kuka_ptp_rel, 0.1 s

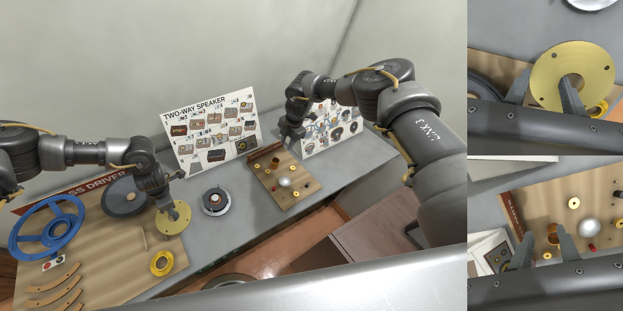R joints 87 22 -125 56 -58 16 18, 639 -322 131, 0 -1 -100, -93 -37 0, 36. L joints 78 24 -114 102 -64 -16 99, 447 179 85, 0 1 -100, -93 -37 -1, 45. Torso joints 874. Base. Camera 126 -12 763, 61 -9 -79, -15 -99 0

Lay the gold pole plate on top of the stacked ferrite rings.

R: PTP_REL {A1 -0.02, A2 -0.03, A3 -0.05, A4 -0.19, A5 0.02, A6 0.14, A7 -0.12}
L: PTP_REL {A1 0.31, A2 -3.29, A3 0.51, A4 -3.01, A5 -0.61, A6 1.77, A7 1.05}
L: GRIP(35.2)
